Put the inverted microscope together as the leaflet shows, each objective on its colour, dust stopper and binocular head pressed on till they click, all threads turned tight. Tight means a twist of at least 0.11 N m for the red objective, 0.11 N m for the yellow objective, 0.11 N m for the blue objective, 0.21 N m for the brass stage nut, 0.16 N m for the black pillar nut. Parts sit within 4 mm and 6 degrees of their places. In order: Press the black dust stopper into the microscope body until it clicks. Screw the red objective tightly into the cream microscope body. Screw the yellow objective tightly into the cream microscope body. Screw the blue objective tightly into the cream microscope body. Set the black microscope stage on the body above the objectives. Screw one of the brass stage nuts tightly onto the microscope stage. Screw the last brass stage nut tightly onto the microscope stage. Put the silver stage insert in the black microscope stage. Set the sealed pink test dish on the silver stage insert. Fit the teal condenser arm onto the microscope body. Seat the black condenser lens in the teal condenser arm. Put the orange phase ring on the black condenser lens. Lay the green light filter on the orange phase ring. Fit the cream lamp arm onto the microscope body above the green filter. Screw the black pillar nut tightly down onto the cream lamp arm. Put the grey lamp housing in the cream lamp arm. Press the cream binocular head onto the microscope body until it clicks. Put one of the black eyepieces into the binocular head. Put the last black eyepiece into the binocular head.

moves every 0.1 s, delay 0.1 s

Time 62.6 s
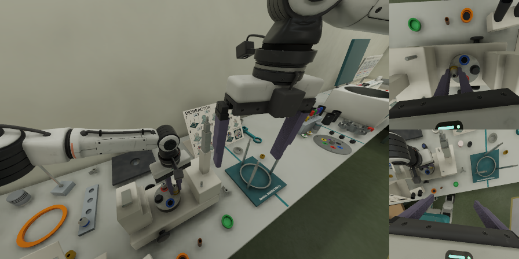C536 R528555297500600500599500516128e600500282 L479625319500600499412500453024e415538284 E491535

L499503501500554500500
L500503501500555500500
L500503501500551500500e501502500
L500503501500532500500
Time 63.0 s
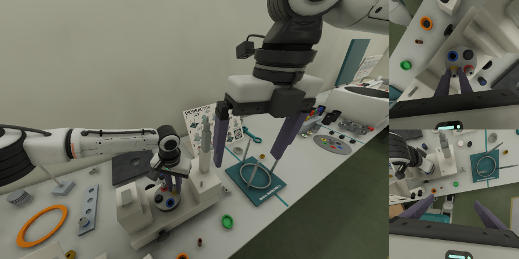C536 R528555297500600500599500516128e600500282 L478625319499600499409500543024e415538284 E491535

hold
hold
hold
L500500500
hold
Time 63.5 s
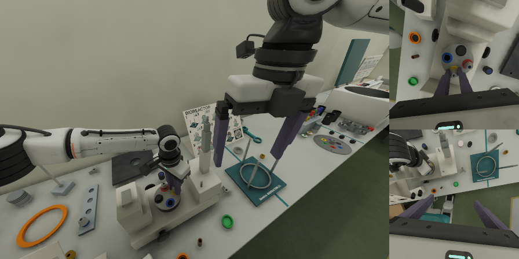C536 R528554297500600500599500516128e600500282 L478624319499600500419500558024e415538284 E491535

hold
hold
L500502501500500500510
L501503501500496500507
L501503501500478500500
